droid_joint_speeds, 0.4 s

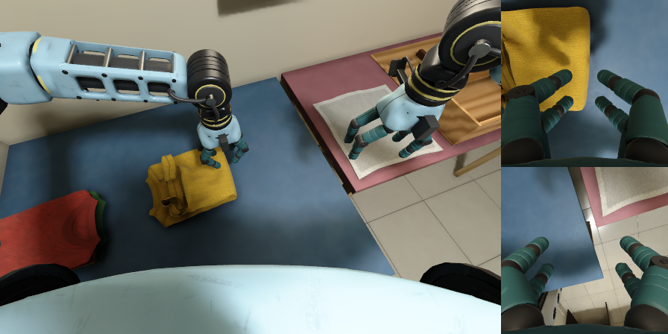R joints 88 73 -76 132 -82 99 -32, 357 -246 951, 0 0 -100, 4 -100 0, 81, tips 19 -48 131, 19 48 131, -19 48 131, -19 -48 131. L joints 97 30 -106 112 -89 76 11, 396 63 850, 0 0 -100, 33 -94 0, 28, tips 19 22 131, 19 -22 131, -19 -22 131, -19 22 131. Torso joints 628. Base. Head 0 62. Camera 118 -1 1309, 47 0 -88, 0 -100 0

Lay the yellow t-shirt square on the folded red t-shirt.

[0.01, 0.00, -0.01, 0.00, 0.01, 0.00, 0.00, 0.27, 0.000, 0.000, 0.000, 0.000, 0.000, 0.000, 0.000, 0.000, 0.000, 0.000, 0.000, 0.000, -0.06, -0.10, -0.11, -0.10, -0.05, -0.05, 0.01, 0.75, 0.000, 0.000, 0.000, 0.000, 0.000, 0.000, 0.000, 0.000, 0.000, 0.000, 0.000, 0.000, -0.003, 0.000, 0.000, 0.000, 0.00, 0.00]
